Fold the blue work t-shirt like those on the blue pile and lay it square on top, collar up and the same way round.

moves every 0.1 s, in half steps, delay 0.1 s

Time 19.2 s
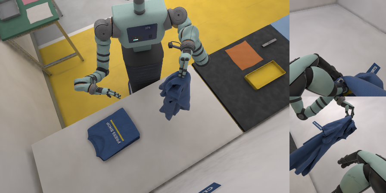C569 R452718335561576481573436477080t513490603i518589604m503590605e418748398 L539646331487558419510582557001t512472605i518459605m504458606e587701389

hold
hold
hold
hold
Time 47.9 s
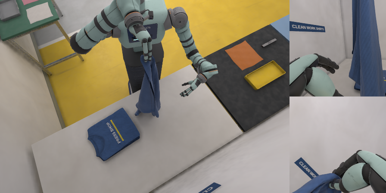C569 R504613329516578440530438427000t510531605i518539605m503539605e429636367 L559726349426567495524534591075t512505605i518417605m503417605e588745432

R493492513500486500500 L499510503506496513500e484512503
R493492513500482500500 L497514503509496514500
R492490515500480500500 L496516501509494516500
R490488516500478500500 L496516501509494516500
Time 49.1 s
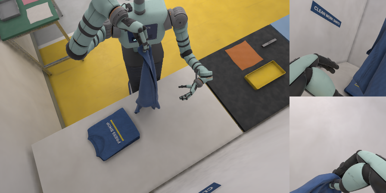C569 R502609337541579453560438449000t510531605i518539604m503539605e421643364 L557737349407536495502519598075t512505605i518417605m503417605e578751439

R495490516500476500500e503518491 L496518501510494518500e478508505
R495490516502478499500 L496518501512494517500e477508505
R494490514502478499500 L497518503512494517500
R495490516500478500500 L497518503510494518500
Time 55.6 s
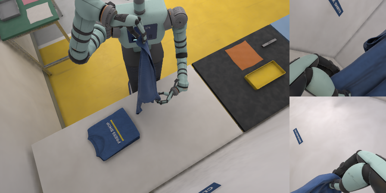C569 R500606344555579471575439474000t510531605i518539604m503539605e423648361 L519742341400504503503500600028t513482605i518441606m503442606e569753436

Lt500496500i500506500m500506500
Lt500495500i500506500m500506500
Lt500495500i500506500m500506500
Lt500495500i500506500m500506500
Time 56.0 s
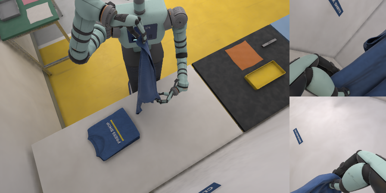C569 R500606344555579471575439474000t510531605i518539604m503539605e423648361 L519742341400504503503500600015t513477605i518449606m503450606e569753436

Lt500495500i500507500m500506500
Lt500495500i500507499m500506499
Lt500495500i500507498m500507499
Lt500494500i500506498m500506499
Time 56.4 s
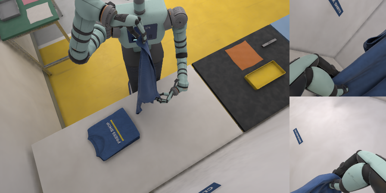C569 R500606344555579471575439474000t510531605i518539604m503539605e423648361 L519742341400504503503500600003t513472605i518457606m503457606e569753436

Lt500493500
Lt500491497
Lt502478492i498513495m501508496
Lt503468485i496520490m502513493
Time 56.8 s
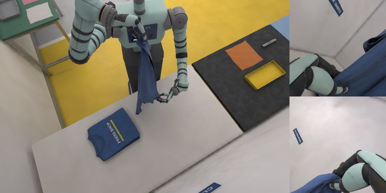C569 R500606344555579471575439474000t510531605i518539604m503539605e423648361 L519742341400504503503500600001t513471606i519457606m503459607e569753436

Lt504465482i497522488m502513492
hold
Lm502513492
Li497522488
hold
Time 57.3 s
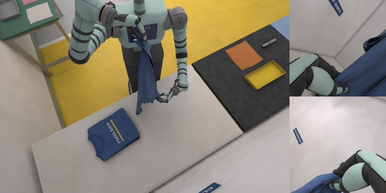C569 R500606344555579471575439474000t510531605i518539604m503539605e423648361 L519742341400504503503500600000t512471605i518458605m502460606e569753436

hold
hold
R487496500500504500500 L515488508498500494500
R475498493501506502500 L531478511496498487500
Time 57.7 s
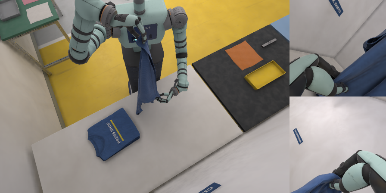C569 R500606344555579471575439474000t510531605i518539604m503539605e423648361 L519742341400504503503500600000t513471605i518458605m504460606e569753436

R462502491501510502500 L545468517495496478500
R452504488501514504500 L555458520494496475500
R446506488501516504500 L562452522493496471500
R443508487501516504500 L564446522492496469500e567468506
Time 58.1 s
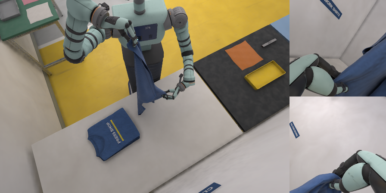C569 R491607341550580467573440466000t510531605i518539604m503539605e417648363 L530735345402521499500504600000t513471605i518458605m504460606e580750438

R444510488500516506500 L562444522490496469500e564464503
R446512488502518506500 L559442521492496469500e564458503
R449514491501518504500 L555440520492496467500
R450516493501518504500 L550438520490496468500
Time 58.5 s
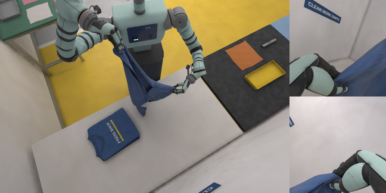C569 R480610338544582462570443458000t510531605i518539604m503539605e407650365 L543726348409542495499510599000t513471605i518458605m504460606e595742439

R448520495502520506500e464512513 L548438520490494469500
R449520497502520506500 L546436519492492469500
R451524499502522506500 L544434520492492469500
R453530498502522506500 L541430518490492469500e546440498
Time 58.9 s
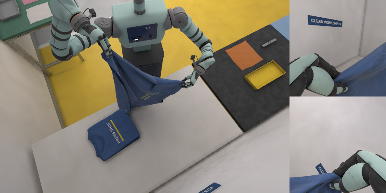C569 R467615335534583457564446446000t510531605i518539604m503539605e398652369 L556711352425564485497519598000t513471605i518458605m504460606e608730440

R454532500501522504500 L539428517490490469500e541438497
R456534501501522504500 L537428518490490469500e539430498
R461534502502522506500 L531426518490492469500e535424497
R465536503504522505500 L528424516492492469500e530422497
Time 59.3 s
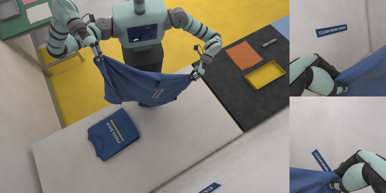C569 R458623335524585452556448435000t510531605i518539604m503539605e389655375 L565696355443578475495527596000t513471605i518458605m504460606e618715440

R470536503503522503500 L526422515492488469500
R472538505501524504500 L521420514491486471500
R474542504501524504500 L519420513491486471500
R476542503501522504500 L517420514491486471500e513416500
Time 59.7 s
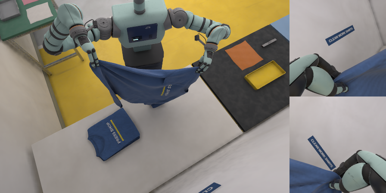C569 R451633335513586450545450426000t510531605i518539604m503539605e382657381 L571680357465587466494534594000t513471605i518458605m504460606e624696439

R478544505503522503500 L515418514491486471500e503412497
R480544504503522503500 L512416513491486471500
R483542505501522504500 L510418512492486473500e494420494
R487542506501520502500 L507426510492486475500e491438486
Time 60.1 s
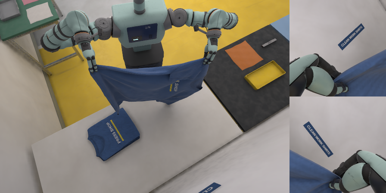C569 R446643335502587450532452418000t510531605i518539604m503539605e377657386 L575662359489590457492542590000t513471605i518458605m504460606e626676440

R491534505501516502500 L505438509494490481500
R495522504503510501500 L502454508496492487500
R497510503502506499500 L499476504498496492500
R499500503500502500500 L499490504
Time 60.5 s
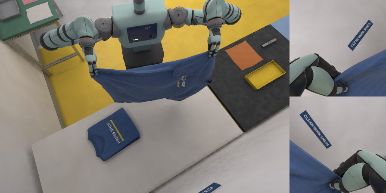C569 R444650336496587451524453415000t510531605i518539604m503539605e375658389 L577651361504588453491547588000t513471605i518458605m504460606e624665437

hold
R499496504
hold
L499496503
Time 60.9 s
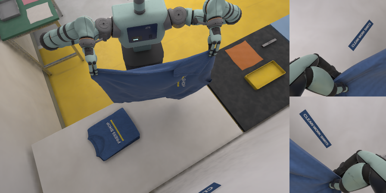C569 R444650336496587451524453415000t510531605i518539604m503539605e375657389 L577651361504588453491547588000t513471605i518459605m504460606e624664437

hold
hold
hold
hold
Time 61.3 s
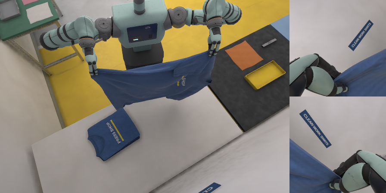C569 R444650336496587451524453415000t510531605i518539604m503539605e375657389 L577650361504588453491547588000t513471605i518459605m504460606e624664437

hold
hold
hold
hold
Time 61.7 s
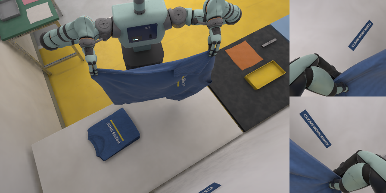C569 R444650336496587451524453415000t510531605i518539604m503539605e375657389 L577650361504588453491547588000t513471605i518459605m504460606e624665437

hold
hold
hold
hold
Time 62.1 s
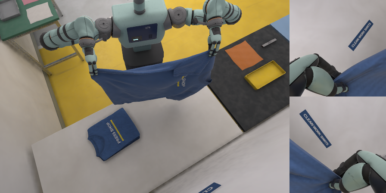C569 R444650336496587451524453415000t510531605i518539604m503539605e375657389 L577650361504588453491547588000t513471605i518459605m504460606e624665437

hold
hold
hold
hold
